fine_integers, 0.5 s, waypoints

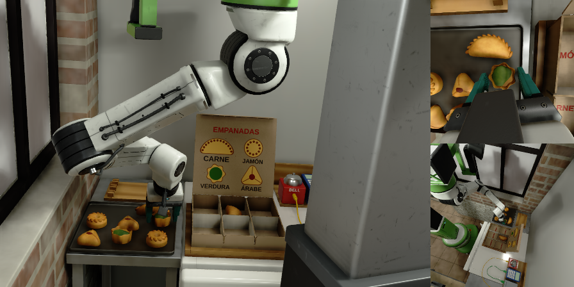R 705 75 31, 41 -4 -91, -10 -99 -1, 65. Base. Camera -514 373 696, 89 -32 -33, -32 -95 7
70547,7528,3106,30497,-1623,6596,6534,0,0,0

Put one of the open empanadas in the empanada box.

70562,7534,3077,30498,-1622,6595,5532,4,-1,1
